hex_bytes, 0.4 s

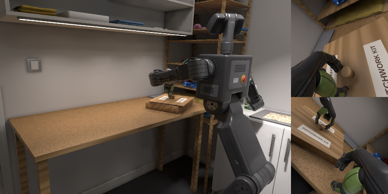R 507 311 1638, -14 98 11, -81 -18 56, 33, tips 15 23 124, 24 71 126, 7 71 126, -10 40 66, -21 39 60. L 210 363 1665, -1 100 1, -10 1 -100, 44, tips 15 -17 124, 24 -76 126, 6 -76 125, -10 -40 66, -22 -39 59. Base. Camera 453, 1 22 98, 100 -3 0

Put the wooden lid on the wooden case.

800800800800800800A7C8008008008008008008008008008008008008008008008A88037FE8008008008A7800800800800800800800800800800800800800800800800800800
